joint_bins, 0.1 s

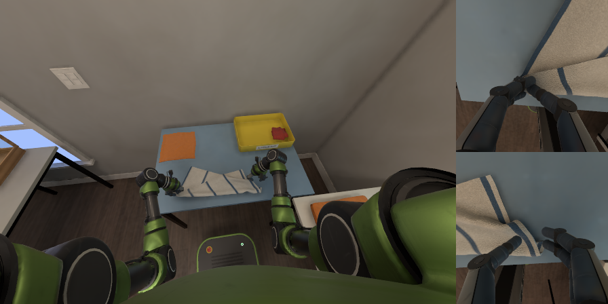R joints 12 0 95 39 -103 83, 454 -232 843, 0 -2 -100, 3 -100 2, 32, tips 0 -25 145, 12 24 147, -12 24 147. L joints 14 -3 98 40 -103 82, 435 238 841, 1 0 -100, 0 -100 0, 0, tips 0 0 144, 12 -2 148, -12 -16 145. Torso joints 704. Base. Head -8 56. Camera 102 -10 1698, 55 -8 -83, -14 -99 0

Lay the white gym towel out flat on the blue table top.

116 137 116 126 136 131 65 128 128 128 128 128 128 128 128 128 128 128 128 128 128 128 0 128 128 128 128 128 128 128 128 128 128 128 128 128 128 128
